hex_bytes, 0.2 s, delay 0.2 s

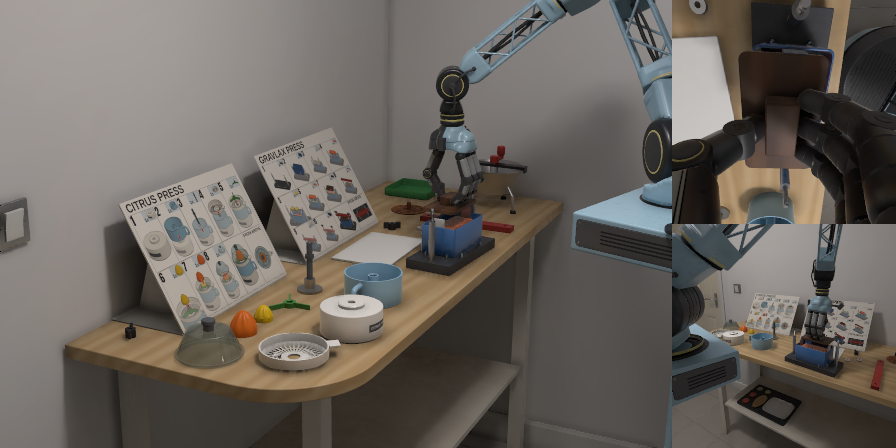R 290 646 2455, 2 100 -2, 85 -3 -53, 27, tips 0 -28 175, 30 22 178, 0 22 178, -30 22 178. Base. Camera 813, 0 28 96, 100 0 0

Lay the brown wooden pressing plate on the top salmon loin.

7FA80A85C800800800EC0800800800800800800800800800800800800800800800
